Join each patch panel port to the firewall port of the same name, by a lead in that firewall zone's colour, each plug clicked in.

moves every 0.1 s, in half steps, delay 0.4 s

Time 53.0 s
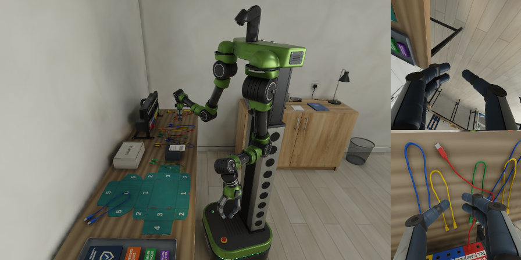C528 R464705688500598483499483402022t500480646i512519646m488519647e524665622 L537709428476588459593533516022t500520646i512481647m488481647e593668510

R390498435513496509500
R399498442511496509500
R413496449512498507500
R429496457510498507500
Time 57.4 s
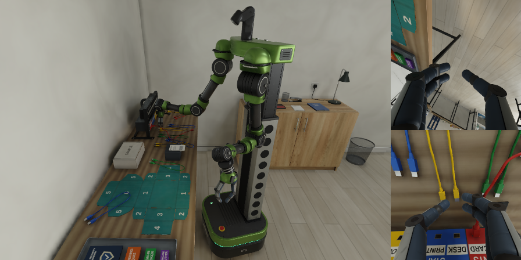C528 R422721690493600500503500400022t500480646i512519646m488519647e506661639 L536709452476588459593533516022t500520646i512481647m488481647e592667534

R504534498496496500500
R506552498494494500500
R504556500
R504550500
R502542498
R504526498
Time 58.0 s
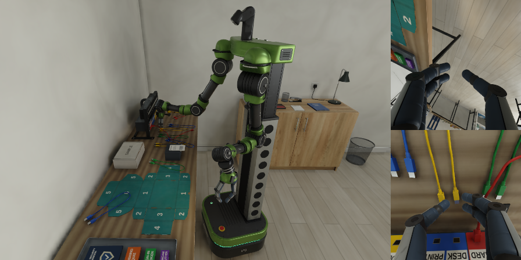C528 R422724690493600498504499400022t500480646i512519646m488519647e506660639 L536709452476588459593533516022t500520646i512481647m488481647e592667534

hold
hold
R502500498500500500500
Rt500504500i500496500m500496500
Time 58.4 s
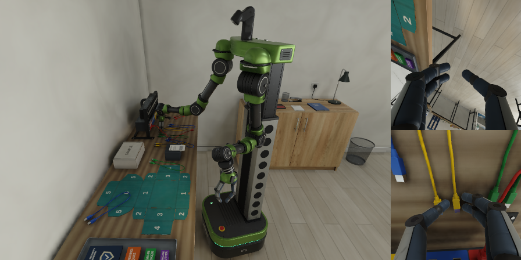C528 R422732690493600496506497400022t500480646i512519646m488519647e505660640 L536709452476588459593533516022t500520646i512481647m488481647e592667534

Rt500505500m500495500
Rt500505500i500496500m500495500
Rt500505500i500496500m500495500
Rt500505500i500496500m500495500
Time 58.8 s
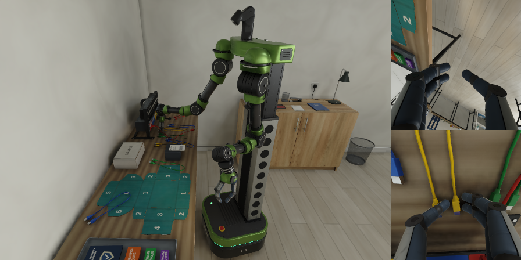C528 R422733690493600496506497400022t500480646i512519646m488519647e505660640 L536709452476588459593533516022t500520646i512481647m488481647e592667534

Rt500501500i500496500m500499500
Ri500495500
Ri500495500
R502500500t500504499i500499500m500496499
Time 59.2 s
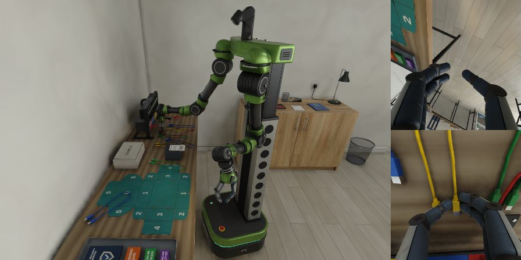C528 R422733690493600496506497400011t500486646i512514646m488514647e505660640 L536709452476588459593533516022t500520646i512481647m488481647e592667534

Rt500510496i500495497m500492497
Rt500515493i500491495m500488495
Rt500516493i500489495m500487495
hold
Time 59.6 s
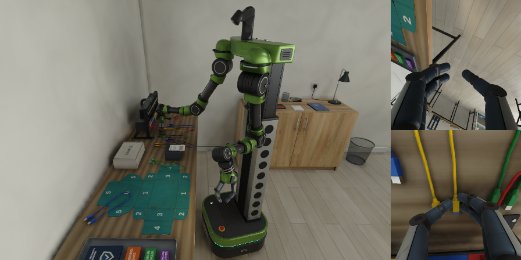C528 R422733689493600496506497400009t500485646i512510647m488514647e505660640 L536709452476588459593533516022t500520646i512481647m488481647e592667534

hold
R502496500 L502496498
R502488500e500488500 L502488500e500488500
R502474500e500474500 L502474500e500474500
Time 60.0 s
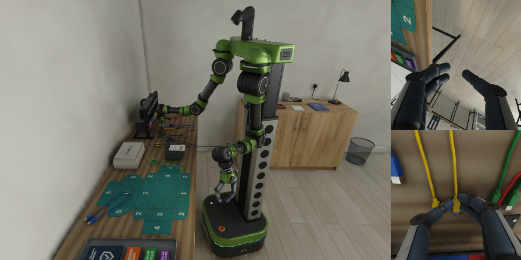C528 R422733689493600496506497400006t500488645i512510646m488513647e505660640 L536709452476588459593533516022t500520646i512481647m488481647e592667534

R500456500e498458500 L502458500e500458500
R500440498e500450500 L502444498e498450498
R502430498e500446500 L502434498e498446498
R502432498e500444500 L502436498e498444498
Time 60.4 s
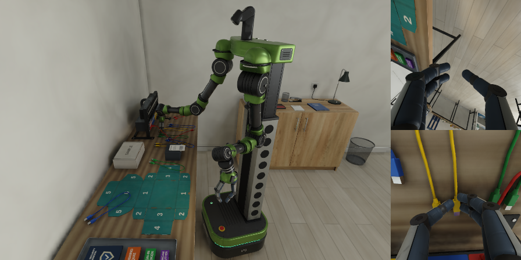C528 R423732690493600496506497400006t500488645i512511646m488513647e505660640 L536708452476588459593533516022t500520646i512481647m488481647e592667534

R502438498e500444500 L502440498e498444498
R502442500e500444500 L502444498e500444498
R502442500e500444500 L502444498e500444498
R502440500e500444500 L502442500e500444498
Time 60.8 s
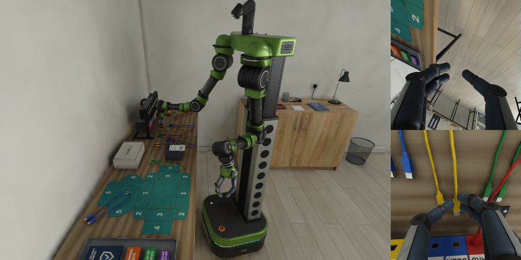C528 R422723690493600496506497400006t500488645i512511646m488513647e505653640 L536699452476588459593533516022t500520646i512481647m488481647e592660534

R502444498e500444500 L502446500e500444500
R502444498e500444500 L502446500e500444500
R502444498e500444500 L502446498e500444500
R502444500e498444502 L502446498e500444500
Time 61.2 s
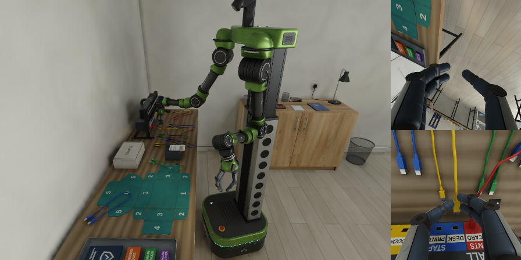C528 R422714690493600496506497400006t500489645i512511646m488513647e505644640 L536690452476588459593533516022t500520646i512481647m488481647e591651534

R502442500e500444502 L502444498e500444498
R502444500e500444502 L502446498e500444500
R502444498e500444500 L502446498e500444500
R502450498e498442502 L502454500e500444500
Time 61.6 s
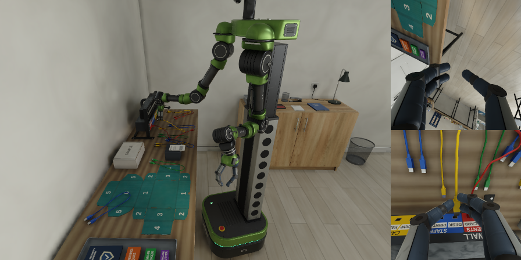C528 R422705690493600496506497400006t500489645i512511646m488513647e505635640 L536681452476588459593533516022t500520646i512481647m488481647e591643534

R502462498e498450502 L502466500e502452500
hold
hold
hold
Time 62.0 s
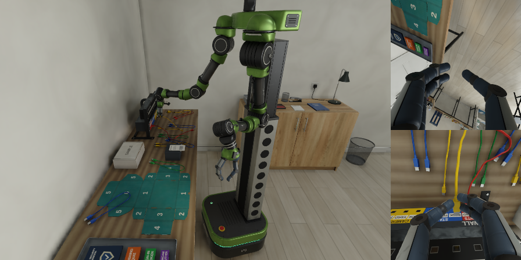C528 R422697690493600496506497400006t500489645i512511646m488513647e505626640 L536673452476588459593533516022t500520646i512481647m488481647e591634534

hold
hold
R506490500498500502500 L504498498
R510482501496502502500
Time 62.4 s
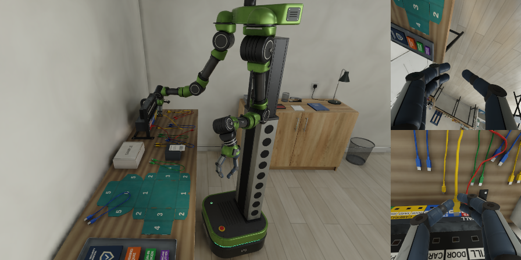C528 R422693689493600496506497400006t500489645i512511646m488513647e505620640 L536670452476588459593533516022t500520646i512481647m488481647e592628534

R514470503494502504500
R518460503494504504500
R524448505492504505500
R528438506490504507500
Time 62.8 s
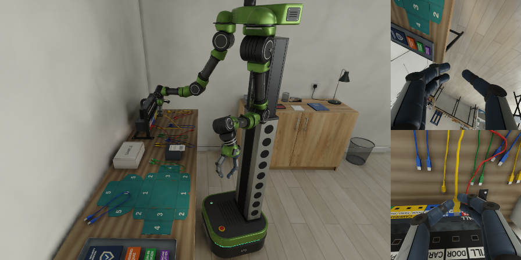C528 R422693690493600496506496400006t500489645i512511646m488513647e505620640 L536670452476588459593533516022t500520646i512481647m488481647e592628534

R534426508488502507500
R537414510485502509500
R541402511483502511500
R547392513483502513500
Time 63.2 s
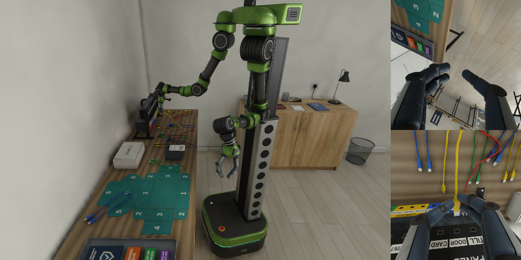C528 R425687690490599492504493400006t500489645i512511646m488513647e508621640 L536669452476588459593533516022t500520646i512481647m488481647e592628534

R551380513483500515500
R557370516481496517500
R559362516483494519500
R561362518485492519500
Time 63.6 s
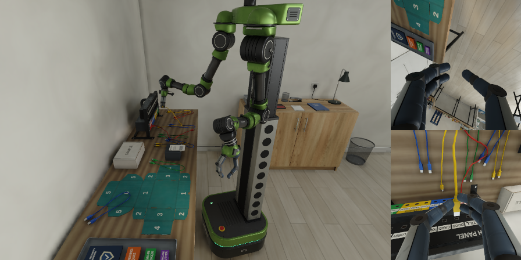C528 R430673692485598485503485401006t500489645i512511646m488513647e513624640 L536669452476588459593533516022t500520646i512481647m488481647e592628534

R563362518487488521500
R563364522489486521500
R566368528493482522500
R568372534497480522500
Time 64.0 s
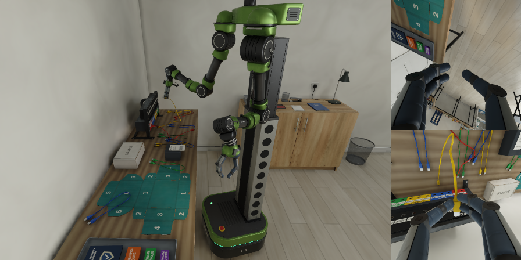C528 R439653694476594475506476403006t500489645i512511646m488513647e518625642 L536669452476588459593533516022t500520646i512481647m488481647e592628534

R569376542501476520500
R571382549505474520500
R573386557509472519500
R572392563511470519500
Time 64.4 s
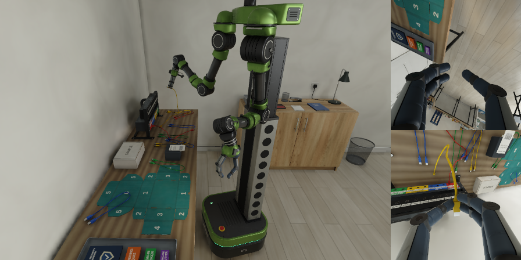C528 R448632698467589468517472405006t500489645i512511646m488513647e520624647 L536669452476588459593533516022t500520646i512481647m488481647e592628534

R572400565513470517500
R568410564513472515500
R564422562515474513500
R558434560515476511500
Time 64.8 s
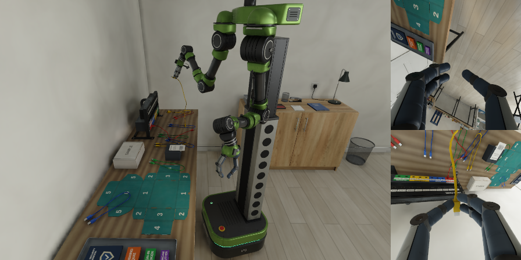C528 R459613706462586465533478408006t500489645i512511646m488513647e521621657 L536669452476588459593533516022t500520646i512481647m488481647e592628534

R553444555513478509500
R547452551514482507500
R539460545512484507500
R532468536512486505500
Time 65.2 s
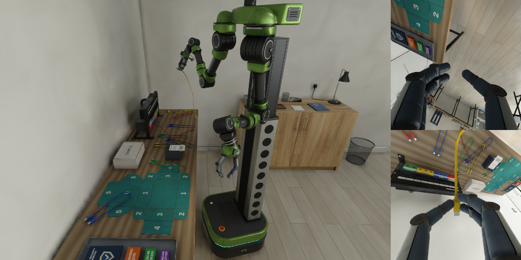C528 R469599717460585466548488413006t500489645i512511646m488513647e523615669 L536669452476588459593533516022t500520646i512481647m488481647e592628534

R524474528510490505500
R519482519508492502500
R513488511
R508492504
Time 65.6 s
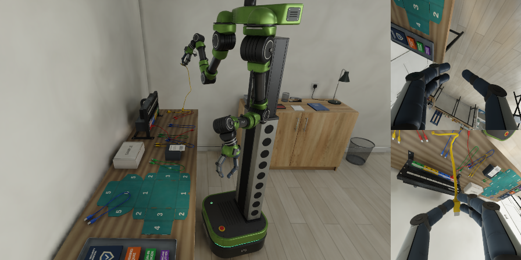C528 R476592725460586468557496418006t500489645i512511646m488513647e526611677 L536669452476588459593533516022t500520646i512481647m488481647e592628534

hold
hold
hold
hold
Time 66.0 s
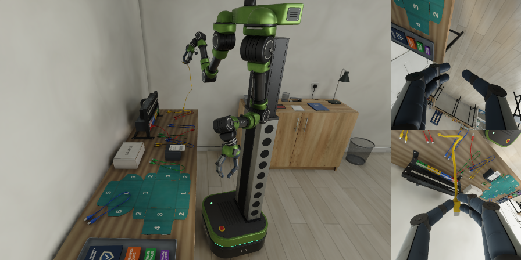C528 R479589728460586469561500421006t500489645i512511646m488513647e528608681 L536669452476588459593533516022t500520646i512481647m488481647e592628534

hold
R502498496
hold
R502500496
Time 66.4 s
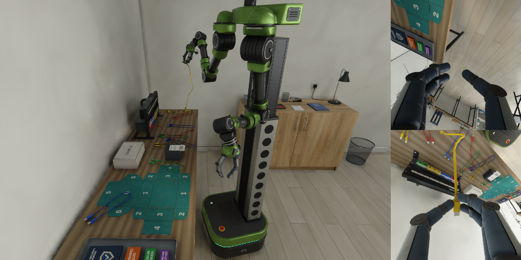C528 R479589729460587469561500421006t500489645i512511646m488513647e528608681 L536669452476588459593533516022t500520646i512481647m488481647e592628534

hold
hold
hold
hold
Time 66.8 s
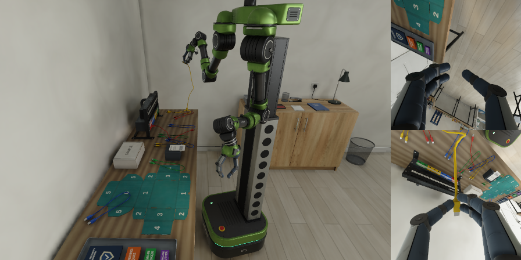C528 R479589728460587469561500421006t500489645i512511646m488513647e528608681 L536669452476588459593533516022t500520646i512481647m488481647e592628534

B499498500
B497490500
B494477500
B490464500
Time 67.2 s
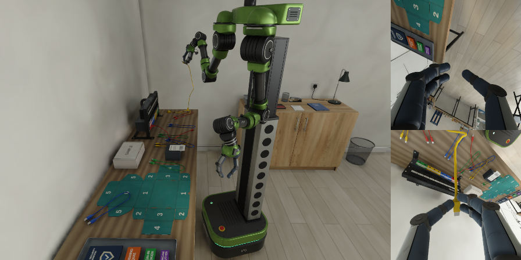C528 R479589728460587469561500421006t500489645i512511646m488513647e528608681 L536669452476588459593533516022t500520646i512481647m488481647e592628534

B487454500
B486449500
B487449500
B488454500
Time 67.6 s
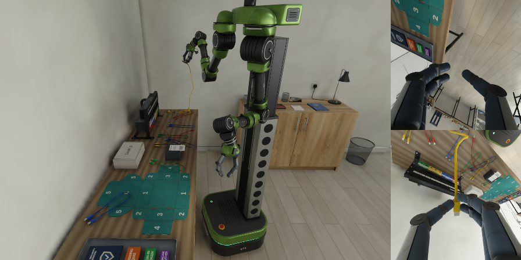C528 R479588732460587470561501421006t500489645i512511646m488513647e528608685 L536670457476588459593533517022t500520646i512481647m488481647e592628538

B490463500
B493475500
B497489500
R501492486
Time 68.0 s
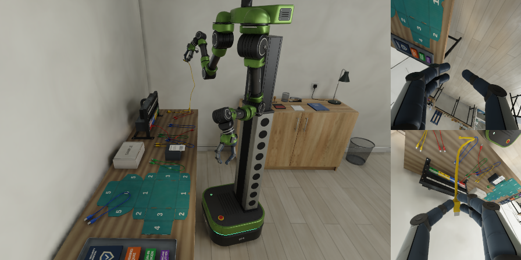C528 R480590758460586469561500421006t500489645i512511646m488513647e529608706 L537669481476588458593533516022t500520646i512481647m488481647e592628559

hold
hold
hold
hold
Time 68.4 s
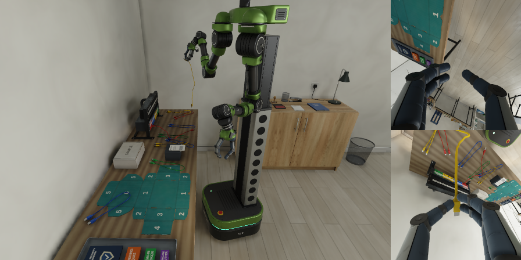C528 R480590766460586469561500421006t500489645i512511646m488513647e529608718 L537669490476588458593533516022t500520646i512481647m488481647e592628571

hold
hold
hold
hold
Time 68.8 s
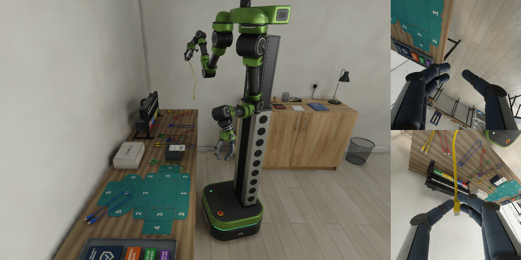C528 R479589764460587469561500421006t500489645i512511646m488513647e529608717 L537670488476588459593533516022t500520646i512481647m488481647e593628571

hold
hold
hold
hold
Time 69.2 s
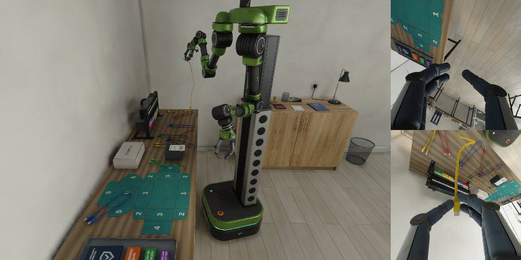C528 R480589766460586469561500421006t500489645i512511646m488513647e529608718 L537669489476588459593533516022t500520646i512481647m488481647e593628571

hold
R502504496e500506500 L502508498e500506500
R502518494e500522500 L502522496e500522500
R502538496e500540500 L502540496e500540500
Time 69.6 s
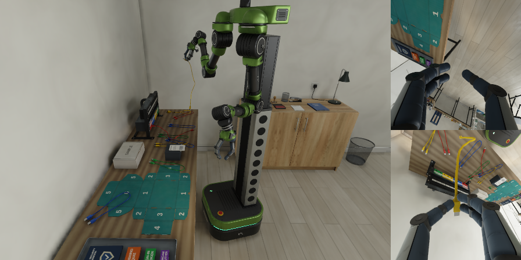C528 R480589765460587469561500421006t500489645i512511646m488513647e529608718 L537669489476588459593533516022t500520646i512481647m488481647e593628571

R502554498e500554498 L502556498e500552500
R502562498e502560496 L500564498e502556500
R502562498e502560496 L500564500e502556500
R502552498e500554502 L502554498e500556500
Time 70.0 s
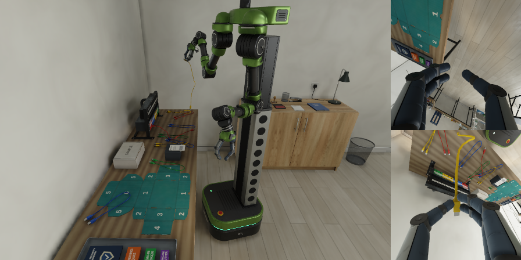C528 R480591765460587469561500421006t500489645i512511646m488513647e529609718 L537671489476588459593533516022t500520646i512481647m488481647e593628571

R502534498e498540506 L502536498e500546500
hold
hold
hold
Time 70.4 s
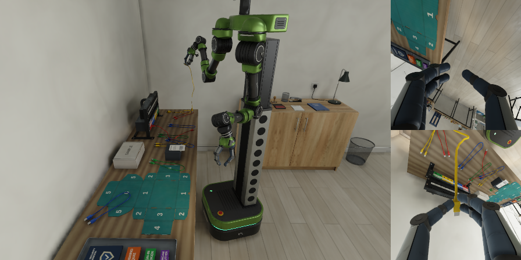C528 R480601765460586469561500421006t500489645i512511646m488513647e529618717 L537681489476588459593533516022t500520646i512481647m488481647e593637571

hold
hold
hold
hold
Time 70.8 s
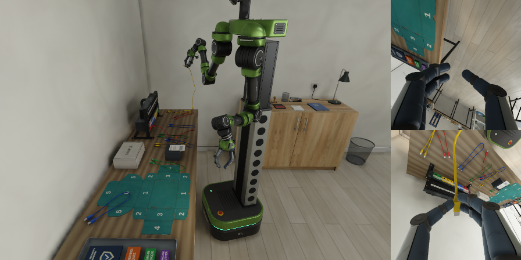C528 R479604765460587469561500421006t500489645i512511646m488513647e529623718 L537684489476588459593533516022t500520646i512481647m488481647e593643571

hold
hold
hold
hold
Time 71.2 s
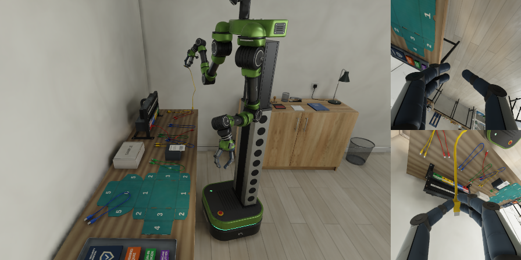C528 R480604765460587469561500421006t500489645i512511646m488513647e529623718 L537684489476588459593533516022t500520646i512481647m488481647e593643571

hold
hold
hold
hold
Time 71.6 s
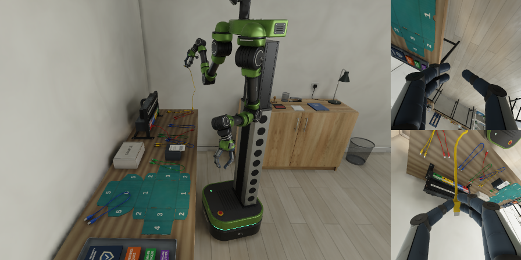C528 R480604765460587469561500421006t500489645i512511646m488513647e529623718 L537684489476588459593533516022t500520646i512481647m488481647e593643571

hold
R495510490
R483524483498502500500t500511495i500491496m500488495
R470544470498504500500t500510496i500492497m500489496
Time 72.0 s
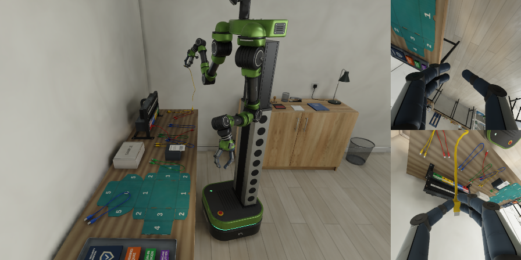C528 R480604765460587469561500421006t500489645i512511646m488513647e529623718 L537684489476588459593533516022t500520646i512481647m488481647e593643571

R458558461496506498500i500493497m500490496
R447574453498506496500t500509496
R439584446498506496500t500509497
R433592444500504494500m500491497
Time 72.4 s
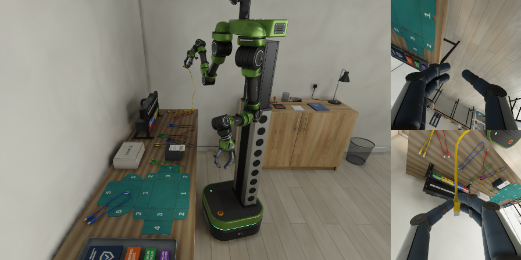C528 R478606764460586469561500421006t500488645i512511646m488513647e528624716 L537684489476588459593533516022t500520646i512481647m488481647e593643571

R431594442500504492500i500493498
R431594442502504492500t500509497
R431594442505504490500
R431594442507502490500
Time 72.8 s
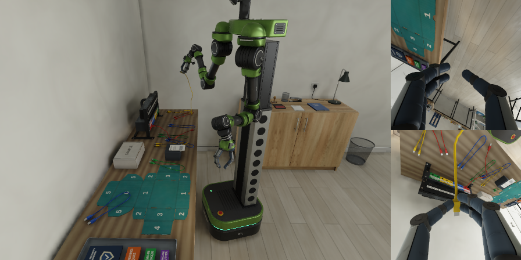C528 R469618757461587469558497419007t500488645i512511646m488513647e526630707 L537684489476588459593533516022t500520646i512481647m488481647e593643571

R430592442507500488500
R430592442509500489500
R429592442511498489500
R430594440513496489500
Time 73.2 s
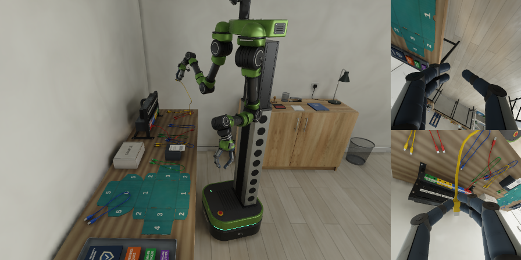C528 R458634748465589471556495418007t500488645i512511647m488514647e525636695 L537684489476588459593533516022t500520646i512481647m488481647e593643571

R430594442515496489500
R433596444513500489500
R437600448509506487500
R445606452505516484500
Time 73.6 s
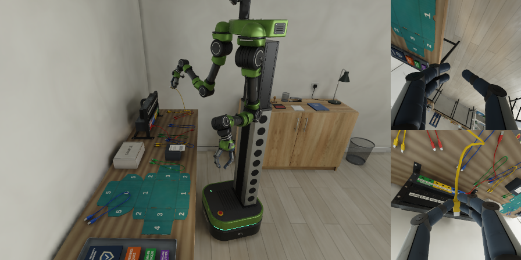C528 R446649739471592475557495418007t500488645i512511647m488514647e524639685 L537684489476588459593533516022t500520646i512481647m488481647e593643571

R453612457501524482500
R462612464499534482500
R470612470499540484500
R474614474501544486500
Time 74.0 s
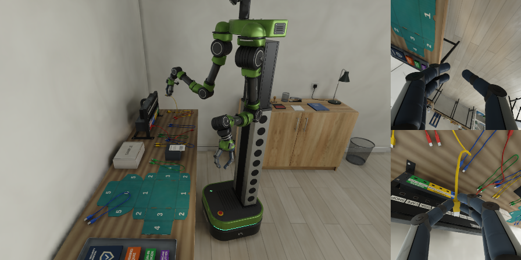C528 R435665731478596481556496417007t500488645i512511647m488514647e522641679 L537684489476588459593533516022t500520646i512481647m488481647e593643571

R473616476503546486500
R473616478507544488500
R473612480511540489500
R471602484514532493500
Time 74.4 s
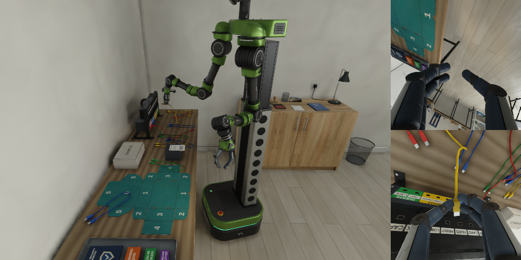C528 R429683725484597483539491408007t500488645i512511647m488514647e519640676 L537684489476588459593533516022t500520646i512481647m488481647e593643571

R473590488514526495500
R474572492514520497500
R480556497512514499500
R486534497
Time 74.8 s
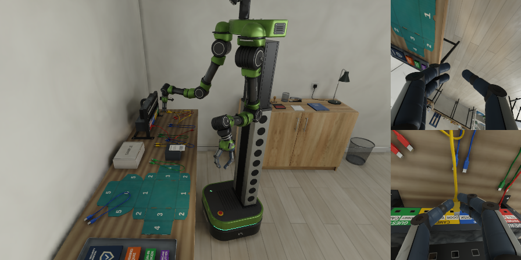C528 R425702722488599490516492402007t500488645i512511647m488514647e513639675 L537684489476588459593533516022t500520646i512481647m488481647e593643571

R494516498504504500500
hold
hold
R502498500
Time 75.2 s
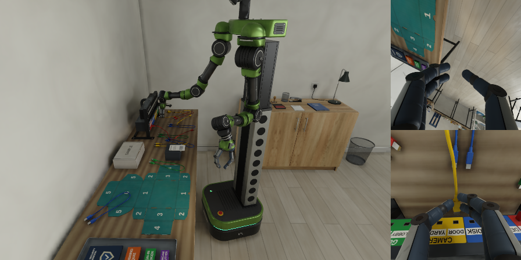C528 R420714721490599498505499400007t500488645i512511647m488514647e505635675 L537684489476588459593533516022t500520646i512481647m488481647e593643571

hold
hold
hold
hold
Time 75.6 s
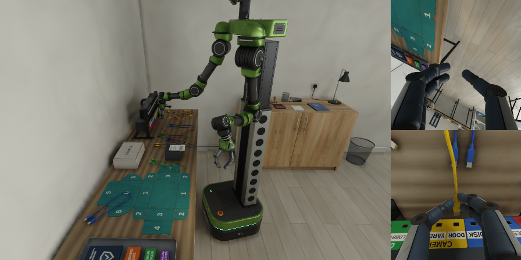C528 R420716721490599499504500400007t500488645i512511647m488514647e503634675 L537684489476588459593533516022t500520646i512481647m488481647e593643571

hold
hold
R502498500
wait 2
R492498501494500500500
R482500505488498499500
R474500506482496499500
R472500506482496501500
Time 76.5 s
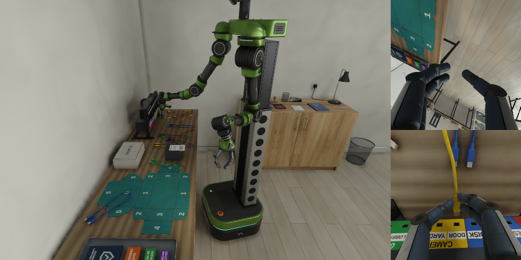C528 R420716721490599499504500400007t500488645i512511647m488514647e503634675 L537684489476588459593533516022t500520646i512481647m488481647e593643571

R480498505486496501500
hold
hold
hold
